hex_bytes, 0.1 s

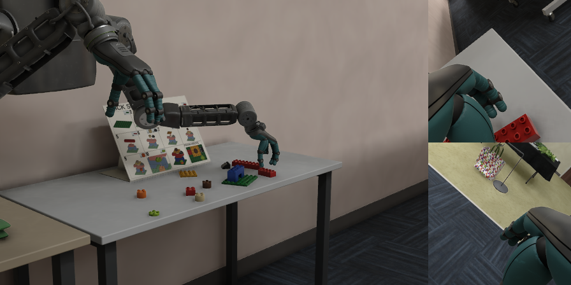R -152 170 1104, 0 100 0, 86 0 -52, 96, tips 15 -12 123, 21 106 124, 4 106 125, -13 107 122. L 199 518 2144, 0 100 -1, -73 0 -68, 44, tips 15 -17 124, 24 -76 125, 6 -77 125, -10 -41 66. Base. Camera 1308, 0 20 98, 100 0 0

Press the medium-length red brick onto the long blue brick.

8008008008008008000008008008008008008008008008008008008008027FD8638008008008D57FE7E08057FC81E7FA8038287FD800800800800800800
